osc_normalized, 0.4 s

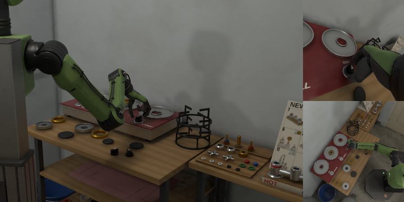R 490 -440 914, 0 0 -100, 33 -94 0, 42, tips 15 18 124, 23 76 125, 7 75 125, -10 40 66. Base. Camera -1319 -641 1559, 95 7 -30, 8 -100 2

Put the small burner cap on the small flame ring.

[-0.224, 0.316, 0.122, -0.024, 0.010, 0.215, -0.25, -0.001, -0.058, 0.000, 0.000, 0.056, 0.000, 0.000, 0.058, 0.000, 0.000, 0.000, 0.000, 0.000, 0.000, 0.000]
